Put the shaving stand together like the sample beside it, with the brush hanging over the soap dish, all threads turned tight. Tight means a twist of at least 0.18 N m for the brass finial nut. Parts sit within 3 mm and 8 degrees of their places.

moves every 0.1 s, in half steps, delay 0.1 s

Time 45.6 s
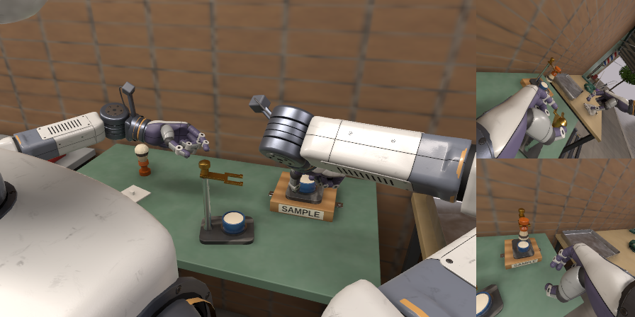C529 R526597398490591539587488548027t515524624i524565626m506568626r490540566l479539560e573551319 L471592432567529432432488428024t515480624i515426626m507457573r490459564l478460556e357579393

R425556522509514505500t500504500m500496500e444542572 L493492490488456533500m500500501r500500502l500500502e456436484
R428556520510516507500t500504500e440546568 L497492488488454532500e466418493
R428552521513518510500t500503499i500497499m500497499l500500499e438548562 L496486491488456532500l500500501e483444496
R426550521515522509500t500502500i500500499m500499500e430552559 L500486489486458532500e503464507
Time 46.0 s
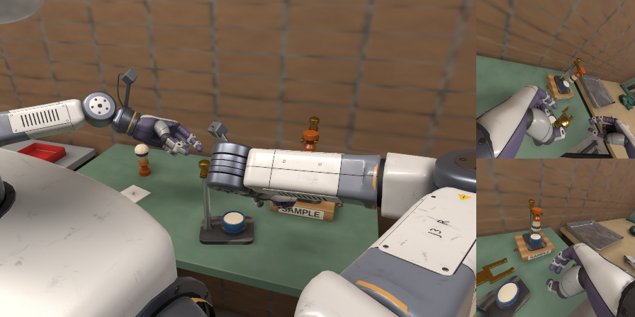C529 R509610403491588547592489537015t515531625i524561626m506562626r490540566l479539560e560561334 L470591430577543453465467412024t515480624i515427626m507456574r490459566l478460559e351566391

R422552526517526510500e418560558 L502482490487454534500l500501501e521472517
R410562529520530511500i500501500e398570556 L506478489485448541500e539474535
R402566530523532512500e385584546 L508476488484442544500
R402564530523532514500e380610524 L508474488482438545500
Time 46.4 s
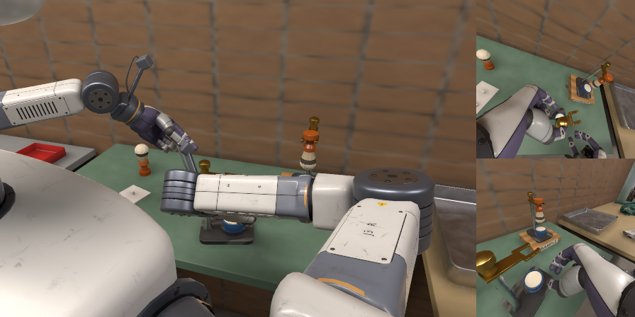C529 R490622409496580560599493516014t515532625i524561625m506561626r490540566l479539559e538577346 L470587428576561476509454412024t515480624i515427626m507456574r490459566l478461560e359560397

R419554525520526511500e394610503 L508478488483440547500
R444538516514518507500e422578492 L512486488483442547500e615446548
R469522509509510505500e453544492 L519492488483440547500e626444539
R490508502503504503500e482518495 L523502488481442547500e629436526
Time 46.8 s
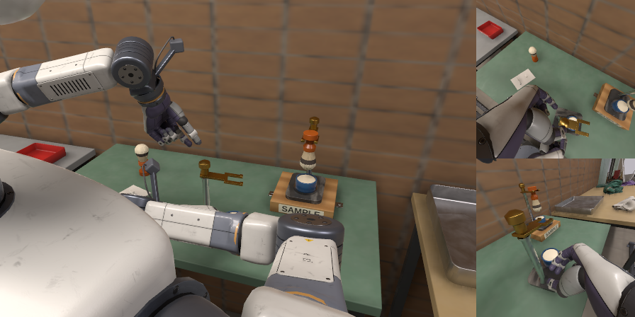C529 R475632414502571570600499497014t515532625i524561625m506561626r490540566l479539559e520594346 L471584427557582499561457433024t515480624i515427626m507456574r490459566l478461560e383549407

R500500500 L526512489481442546500e628422509
L525514491481440546500e628416494
L524514494482444545500e627428481
L522512495484446542500e626446473
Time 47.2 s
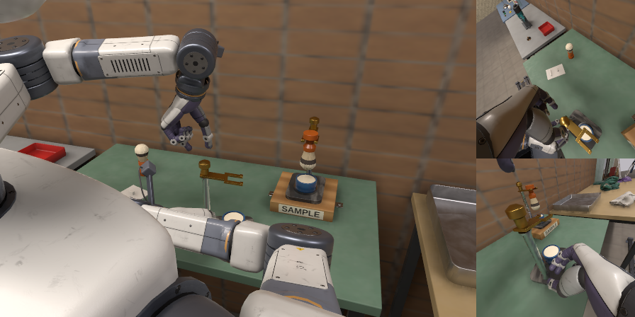C529 R474632415502571571600500496014t515532625i524561625m506561626r490540566l479539559e520595345 L475586425525597505594477473024t515480624i515427626m507456574r490459566l478461560e410532407

L518510496487456534500e604468474
L513508499491470524500e575478476
L504506500495482513500e547484482
L500504500498492505500
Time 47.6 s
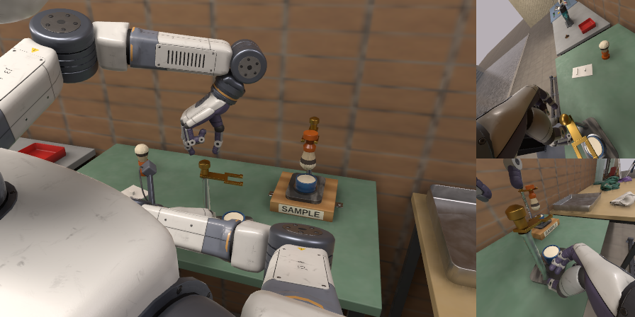C529 R474632415502571571600500497014t515532625i524561625m506561626r490540566l479539559e520595345 L478588425502600501600498502024t515480624i515427626m507456574r490459566l478461560e426527402

L500500500
hold
hold
Li500498500m500500501
Lt500507501i501490501m499499509
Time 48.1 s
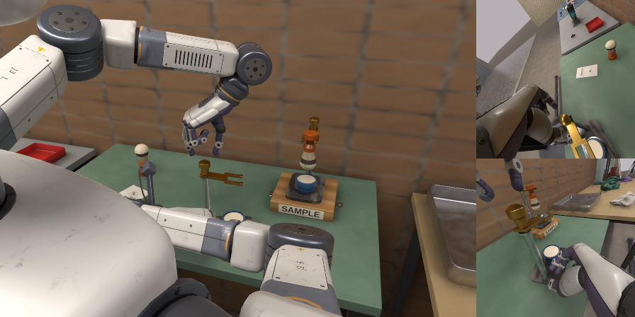C529 R474632415502571571600500497014t515532625i524561625m506561626r490540566l479539559e520595345 L478589425500600500600500506024t515480624i515426626m507456574r490459566l478461560e428527401

Lt500519501i503481501m498486534
Lt500526500i505473499m499463547
Lt500524497i506481498m501443538
Li506488497m502456516
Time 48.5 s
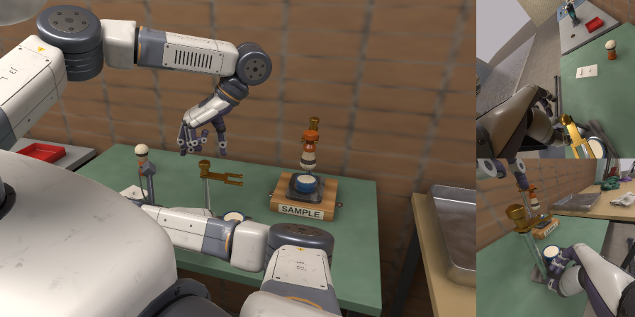C529 R474632415502571571600500497014t515532625i524561625m506561626r490540566l479539559e520595345 L478589425500600500600500505080t515506625i520399626m505422623r490459566l478461560e428527401

Lm501474502
Lm500488499
hold
Lt500501500m500497500
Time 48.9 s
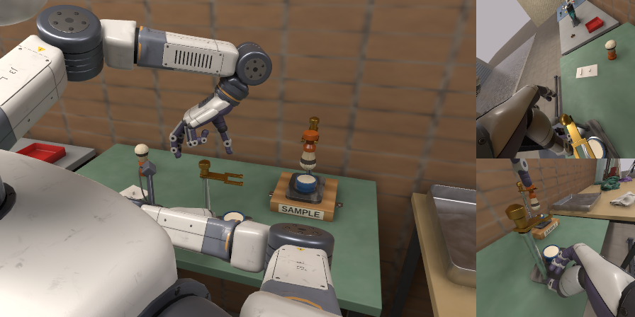C529 R474632415502571571600500497014t515532625i524561625m506561626r490540566l479539559e520595345 L478589425500600500600500505096t515511623i524395624m506394625r490459566l478461560e428527401

hold
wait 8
R500502500 L500502500t500498501i500501501m500502500
R501512506e493514494 L501512497t500483501i500517501m500512500
R501522513e487528486 L501522497t500484501i500516501m500512500e505498498
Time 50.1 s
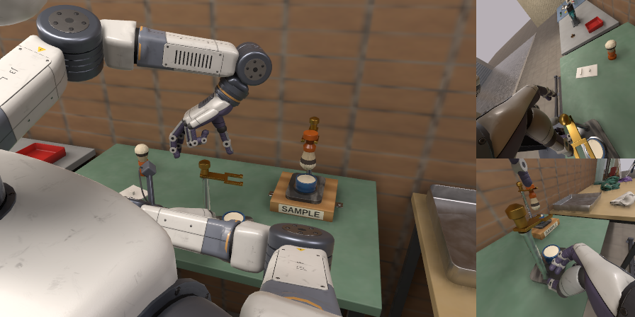C529 R474633415502571571600500497014t515532625i524561625m506561626r490540566l479539559e519596345 L478590424500600500600500505095t514509624i524399625m506397625r490459566l478461560e428527401

R501528513e486534482 L500528500t501488500i500512500m500512500e508492494
R501530508e488534481 L500526500i500511500m500512500
R500530504e491530484 L500522500t500498498i500513500m500512500
R501528502e492524486 L500518500t499498498i500512500m500512500
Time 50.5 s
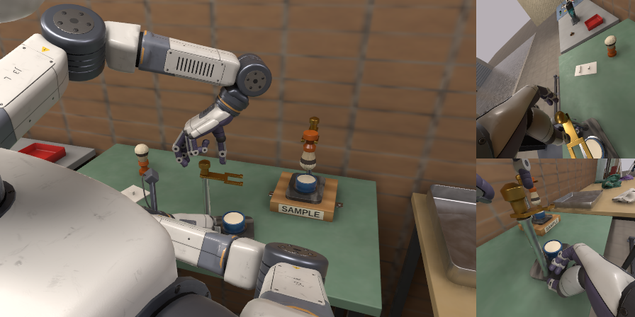C529 R475639417502571571600500497014t515532625i524561625m507561625r490540566l479539559e517603341 L478595424500600500600500505064t515495625i524419626m506414625r490459566l478461560e429527401

R500524500e492522486 L500510500t500490500i500511500m500512500
R498530501m499501501e493520488 Lt500488500i500505500m500512500
Re494516492 Lt500489500i500505500m500505500
Lt500490500i500502500m500504500
